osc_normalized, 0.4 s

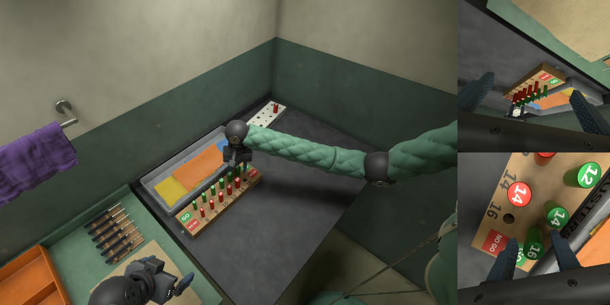R 741 -36 67, 0 0 -100, 71 71 0, 46. L 568 395 186, 23 -53 -82, 92 40 0, 110. Base. Camera 291 411 854, 51 -45 -73, -70 -71 -4

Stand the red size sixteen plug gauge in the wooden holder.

[0.001, -0.001, 0.129, 0.000, 0.000, 0.000, 0.16, 0.000, 0.000, 0.000, 0.000, 0.000, 0.000, -1.00, 0.000, 0.000, 0.000]
